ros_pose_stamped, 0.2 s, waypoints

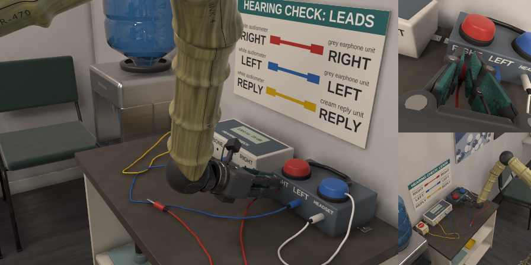R 863 -409 58, 85 -35 -40, -39 -92 -1, 13. Camera 112 -747 516, 76 53 -38, 58 -81 1
pose: {position: {x: 0.8628, y: -0.4087, z: 0.0576}, orientation: {x: 0.819, y: -0.167, z: 0.539, w: 0.104}}
gripper: {position: 0.0128}

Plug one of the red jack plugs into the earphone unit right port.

pose: {position: {x: 0.8682, y: -0.4112, z: 0.0590}, orientation: {x: 0.810, y: -0.166, z: 0.552, w: 0.106}}
gripper: {position: 0.0000}
